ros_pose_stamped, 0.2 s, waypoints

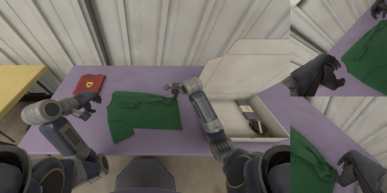R 538 -188 67, 0 1 -100, 100 0 0, 19, tips 15 23 124, 15 70 125, 6 44 75, -10 40 66, -21 39 60. L 397 252 156, 17 -1 -99, -95 26 -17, 35, tips 15 -22 125, 21 -72 125, 4 -72 125, -12 -72 121, -28 -74 110. Base. Camera 108 0 611, 61 0 -79, 0 -100 0
right_pose: {position: {x: 0.5377, y: -0.1883, z: 0.0668}, orientation: {x: -0.707, y: -0.707, z: -0.004, w: 0.001}}
right_gripper: {position: 0.0187}
right_thumb: {thumb_x: 0.0150, thumb_y: 0.0232, thumb_z: 0.1242}
right_index: {index_x: 0.0151, index_y: 0.0700, index_z: 0.1253}
right_middle: {middle_x: 0.0062, middle_y: 0.0439, middle_z: 0.0746}
right_ring: {ring_x: -0.0099, ring_y: 0.0402, ring_z: 0.0664}
right_little: {little_x: -0.0214, little_y: 0.0391, little_z: 0.0595}
left_pose: {position: {x: 0.3971, y: 0.2519, z: 0.1561}, orientation: {x: -0.605, y: 0.791, z: -0.054, w: 0.066}}
left_gripper: {position: 0.0353}
left_thumb: {thumb_x: 0.0151, thumb_y: -0.0217, thumb_z: 0.1246}
left_index: {index_x: 0.0211, index_y: -0.0723, index_z: 0.1248}
left_middle: {middle_x: 0.0039, middle_y: -0.0717, middle_z: 0.1251}
left_ring: {ring_x: -0.0123, ring_y: -0.0723, ring_z: 0.1212}
left_little: {little_x: -0.0280, little_y: -0.0740, little_z: 0.1097}
base: {forward: 0.0000, left: 0.0000, turn_left: 0.000}

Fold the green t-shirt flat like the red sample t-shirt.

right_pose: {position: {x: 0.5376, y: -0.1884, z: 0.0592}, orientation: {x: -0.707, y: -0.707, z: -0.004, w: 0.000}}
right_thumb: {thumb_x: 0.0152, thumb_y: 0.0232, thumb_z: 0.1242}
right_index: {index_x: 0.0152, index_y: 0.0705, index_z: 0.1252}
right_middle: {middle_x: 0.0062, middle_y: 0.0434, middle_z: 0.0743}
right_ring: {ring_x: -0.0100, ring_y: 0.0406, ring_z: 0.0662}
right_little: {little_x: -0.0211, little_y: 0.0392, little_z: 0.0595}
left_pose: {position: {x: 0.3971, y: 0.2520, z: 0.1560}, orientation: {x: -0.605, y: 0.791, z: -0.054, w: 0.066}}
left_gripper: {position: 0.0351}
left_thumb: {thumb_x: 0.0149, thumb_y: -0.0218, thumb_z: 0.1245}
left_index: {index_x: 0.0208, index_y: -0.0728, index_z: 0.1248}
left_middle: {middle_x: 0.0039, middle_y: -0.0715, middle_z: 0.1250}
left_ring: {ring_x: -0.0122, ring_y: -0.0719, ring_z: 0.1211}
left_little: {little_x: -0.0280, little_y: -0.0742, little_z: 0.1097}
